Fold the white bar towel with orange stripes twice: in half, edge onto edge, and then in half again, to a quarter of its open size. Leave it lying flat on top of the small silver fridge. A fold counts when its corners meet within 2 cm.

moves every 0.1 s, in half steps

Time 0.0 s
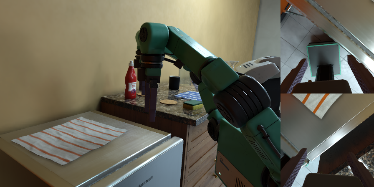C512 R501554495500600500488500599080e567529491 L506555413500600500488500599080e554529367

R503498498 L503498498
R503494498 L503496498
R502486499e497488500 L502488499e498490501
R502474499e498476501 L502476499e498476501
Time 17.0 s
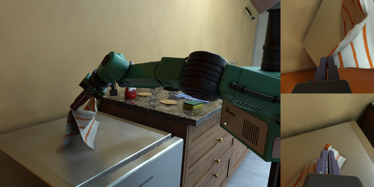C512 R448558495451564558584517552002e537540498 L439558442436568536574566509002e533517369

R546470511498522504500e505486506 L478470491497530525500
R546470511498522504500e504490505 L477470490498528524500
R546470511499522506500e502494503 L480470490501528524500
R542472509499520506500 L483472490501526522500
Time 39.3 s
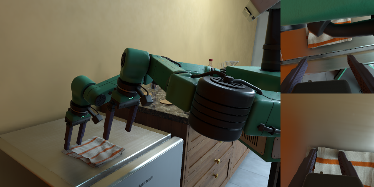C512 R438595440476596518560500580043e519525463 L482570413480596519568500573080e532525338

R503496500500500500496
hold
R503498498500500500496
hold
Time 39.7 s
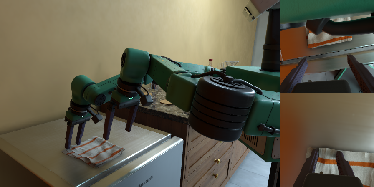C512 R438594440476596517560500580035e519525463 L482570413480596519568500573080e532525338

R504498499500500500496
hold
R503498500500500500496
R502498499500500500510
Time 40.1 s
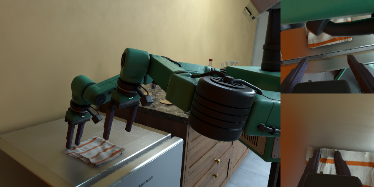C512 R438594440477596517560500580027e519525463 L482570413480596519568500573080e532525338

R500500497
R500500493
R498500491
R498498491
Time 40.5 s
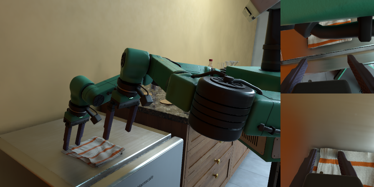C512 R438595439477596517560500580041e518526461 L482570413480596519568500573080e532525338

R500498493
R499498496
hold
hold
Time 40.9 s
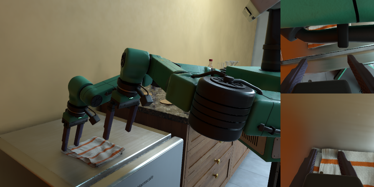C512 R437595438477596517560500580041e518526459 L482570413480596519568500573080e532525338

hold
R500496497498498504500
R498496491495496506500
R497498490494496505500
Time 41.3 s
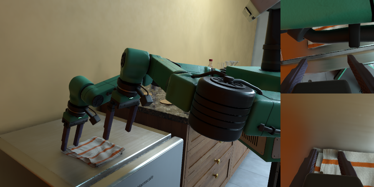C512 R436595437474595515558502581041e518526461 L482570413480596519568500573080e532525338

R496498491495498504500
R494500489
R495498486 L502498499
R496498488
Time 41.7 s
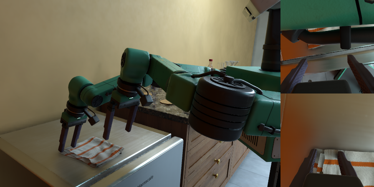C512 R435595435473595513558505582041e518527459 L482570413480596519568500573080e532525338

R498498491
hold
hold
R503498500
hold
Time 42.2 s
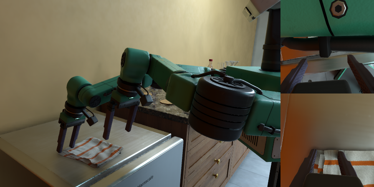C512 R434595434473595513558505582041e518527457 L482570413480596519568500573080e532525338

hold
R503476500500500500538
R503452500
R506426505499502498500
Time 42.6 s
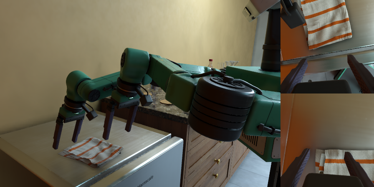C512 R434588434473595513558505582079e518526457 L482570413480596519568500573080e532525338

R510412510499504496500e507464492
R517410522500506493500e506462488
R523418530499508488500
R524434532498508487500
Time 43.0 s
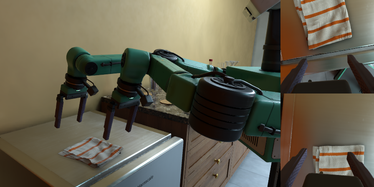C512 R437570439480597513562502579079e519518457 L482570413480596519568500573080e532525338

R519450526499506488500
R514474515
hold
hold
hold
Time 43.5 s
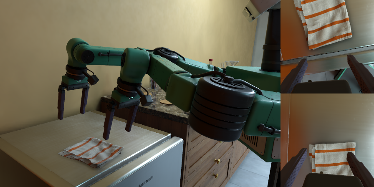C512 R438566442484598513563500578079e520516454 L482570413480596519568500573080e532525338

hold
hold
R507500502
hold
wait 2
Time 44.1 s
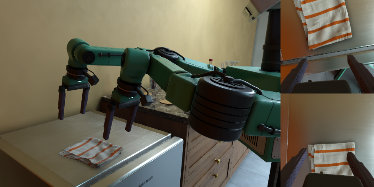C512 R438566442484598513563500578079e520516456 L482570413480596519568500573080e532525338

hold
hold
hold
hold
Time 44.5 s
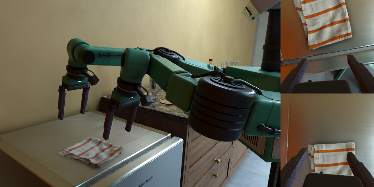C512 R438566442484598513563500578079e520516455 L482570413480596519568500573080e532525338

hold
hold
hold
hold
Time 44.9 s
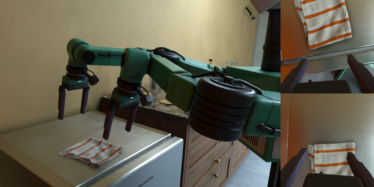C512 R438566442484598513563500578079e520516455 L482570413480596519568500573080e532525338

done
